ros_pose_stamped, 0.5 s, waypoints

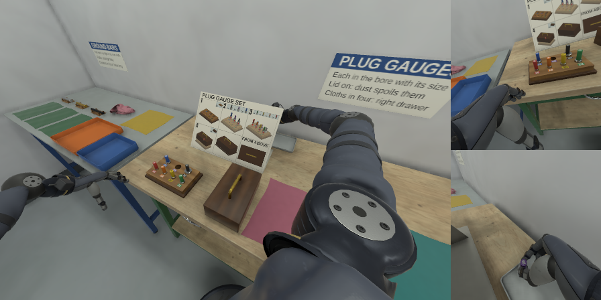R 531 -700 959, 32 42 -85, 80 -60 0, 2, tips 15 34 124, 17 58 126, 6 44 63, -10 41 57, -22 41 52. L 638 47 944, -24 -23 -94, -62 78 -3, 96, tips 15 12 123, 21 -106 124, 4 -106 125, -13 -107 122, -28 -104 102. Base. Head -41 41. Camera 114 -56 1451, 56 -50 -66, -66 -75 0
right_pose: {position: {x: 0.5307, y: -0.7005, z: 0.9586}, orientation: {x: -0.861, y: -0.428, z: -0.246, w: 0.121}}
right_gripper: {position: 0.0019}
right_thumb: {thumb_x: 0.0149, thumb_y: 0.0340, thumb_z: 0.1244}
right_index: {index_x: 0.0171, index_y: 0.0581, index_z: 0.1257}
right_middle: {middle_x: 0.0063, middle_y: 0.0438, middle_z: 0.0633}
right_ring: {ring_x: -0.0101, ring_y: 0.0411, ring_z: 0.0568}
right_little: {little_x: -0.0215, little_y: 0.0406, little_z: 0.0515}
left_pose: {position: {x: 0.6376, y: 0.0475, z: 0.9439}, orientation: {x: 0.324, y: -0.931, z: 0.068, w: 0.153}}
left_gripper: {position: 0.0960}
left_thumb: {thumb_x: 0.0151, thumb_y: 0.0120, thumb_z: 0.1231}
left_index: {index_x: 0.0211, index_y: -0.1057, index_z: 0.1242}
left_middle: {middle_x: 0.0040, middle_y: -0.1062, middle_z: 0.1253}
left_ring: {ring_x: -0.0125, ring_y: -0.1069, ring_z: 0.1215}
left_little: {little_x: -0.0281, little_y: -0.1044, little_z: 0.1022}
base: {forward: 0.0000, left: 0.0000, turn_left: 0.000}
head: {pan: -0.722, tilt: 0.723}

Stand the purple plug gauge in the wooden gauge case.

right_pose: {position: {x: 0.5269, y: -0.7041, z: 0.9710}, orientation: {x: -0.861, y: -0.427, z: -0.246, w: 0.121}}
right_gripper: {position: 0.0000}
right_thumb: {thumb_x: 0.0170, thumb_y: 0.0488, thumb_z: 0.1200}
right_index: {index_x: 0.0186, index_y: 0.0437, index_z: 0.1201}
right_middle: {middle_x: 0.0063, middle_y: 0.0446, middle_z: 0.0626}
right_ring: {ring_x: -0.0100, ring_y: 0.0435, ring_z: 0.0555}
right_little: {little_x: -0.0210, little_y: 0.0405, little_z: 0.0513}
left_pose: {position: {x: 0.6375, y: 0.0477, z: 0.9440}, orientation: {x: 0.324, y: -0.931, z: 0.069, w: 0.153}}
base: {forward: 0.0001, left: -0.0001, turn_left: 0.000}
